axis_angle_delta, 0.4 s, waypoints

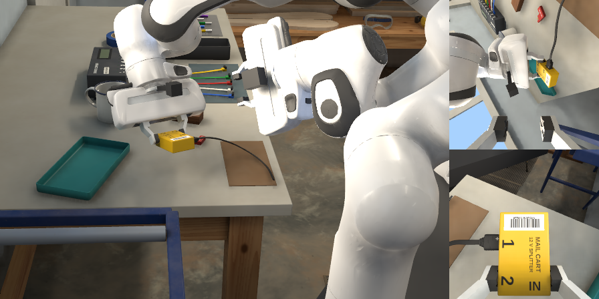R 574 133 83, -60 33 -72, 46 89 2, 50. L 415 119 223, 87 -4 -50, -45 35 -82, 36. Camera -117 1102 684, 44 -77 -47, -86 -52 4

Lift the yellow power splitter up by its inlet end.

right position: -0.2 -0.3 5.0; rotation: 0.46 0.81 -0.37 16.2; gripper: 4.0
left position: 4.1 -0.2 -2.1; rotation: -0.36 0.17 0.92 0.9
